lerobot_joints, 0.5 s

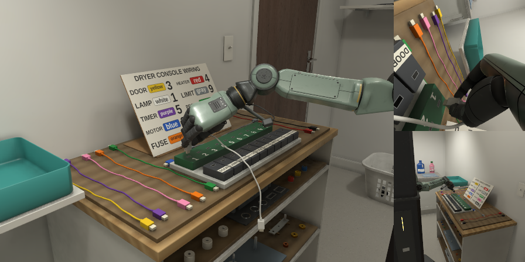R joints 67 15 83 26 -45 -80, 397 -595 952, 0 -65 -76, 99 -13 11, 2, tips 20 41 148, 21 71 150, 8 54 76, -14 52 68. Torso joints 786. Base. Camera 1026 -36 1267, -72 -61 -32, -65 76 0
{"j1.pos": 66.6, "j2.pos": 15.0, "j3.pos": 82.6, "j4.pos": 25.8, "j5.pos": -45.2, "j6.pos": -80.5, "grip.pos": 2, "thumb_x.pos": 20.2, "thumb_y.pos": 41.1, "thumb_z.pos": 148.0, "index_x.pos": 21.3, "index_y.pos": 71.2, "index_z.pos": 150.0, "middle_x.pos": 8.1, "middle_y.pos": 53.6, "middle_z.pos": 75.5, "ring_x.pos": -14.2, "ring_y.pos": 51.7, "ring_z.pos": 67.5, "t1.pos": 786.0, "forward.pos": 0.0, "left.pos": 0.0, "turn_left.pos": 0.0}

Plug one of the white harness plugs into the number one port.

{"j1.pos": 66.4, "j2.pos": 15.2, "j3.pos": 82.2, "j4.pos": 24.8, "j5.pos": -45.1, "j6.pos": -79.4, "grip.pos": 0, "thumb_x.pos": 23.4, "thumb_y.pos": 72.6, "thumb_z.pos": 135.0, "index_x.pos": 27.3, "index_y.pos": 39.6, "index_z.pos": 135.4, "middle_x.pos": 8.1, "middle_y.pos": 53.6, "middle_z.pos": 75.4, "ring_x.pos": -14.2, "ring_y.pos": 51.8, "ring_z.pos": 67.6, "t1.pos": 786.0, "forward.pos": 0.0, "left.pos": 0.0, "turn_left.pos": 0.0}
